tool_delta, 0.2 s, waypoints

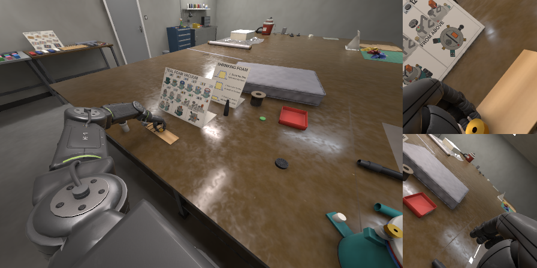R 572 146 108, 11 97 24, 40 -26 88, 81, tips 13 -10 103, 18 89 104, 3 90 105, -11 90 102, -24 88 86. L -250 546 623, 0 100 0, -78 0 -62, 17, tips 12 -24 104, 20 -55 106, 5 -53 105, -8 -34 53, -17 -33 48. Base. Head 37 43. Camera 569, 0 68 73, 100 0 0

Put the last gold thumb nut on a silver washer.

R500500500500500500500t500500500m500500500r500500500 L500500500501501500485t503481494i498512496m500508497r500500498l501500499 B500500500 E499500
